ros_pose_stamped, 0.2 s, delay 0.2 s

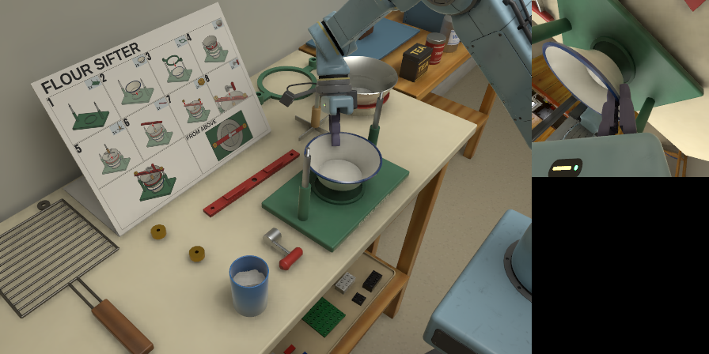R 502 44 905, -39 36 -85, 60 -60 -53, 3. Camera 101 701 1509, 49 -55 -68, -75 -66 0
pose: {position: {x: 0.5017, y: 0.0441, z: 0.9052}, orientation: {x: -0.887, y: -0.370, z: 0.114, w: 0.253}}
gripper: {position: 0.0030}

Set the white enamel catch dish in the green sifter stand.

pose: {position: {x: 0.5024, y: 0.0452, z: 0.8857}, orientation: {x: -0.884, y: -0.367, z: 0.125, w: 0.263}}
gripper: {position: 0.0000}
